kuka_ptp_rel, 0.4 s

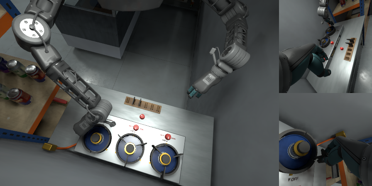R joints 85 22 -124 71 62 -83 102, 590 -277 176, -28 -28 -92, 67 -75 2, 0, tips 15 40 123, 21 54 125, 7 53 125, -10 43 56. L joints 22 61 -23 113 79 -69 -30, 486 286 313, 3 7 -100, -52 85 5, 36, tips 15 -22 124, 24 -72 126, 7 -72 126, -10 -40 66. Torso joints 530. Base. Camera 744 -35 917, -41 7 -91, 8 100 4

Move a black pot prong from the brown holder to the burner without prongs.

R: PTP_REL {A1 -4.20, A2 2.16, A3 7.34, A4 -0.12, A5 -5.87, A6 -3.38, A7 -2.01}
R: SET_thumb({thumb_x -1.1, thumb_y 0.0, thumb_z 0.0})
L: PTP_REL {A1 -0.15, A2 -0.01, A3 -0.03, A4 -0.03, A5 -0.07, A6 0.14, A7 -0.06}
L: GRIP(35.4)
SET_torso({t1 1.2})
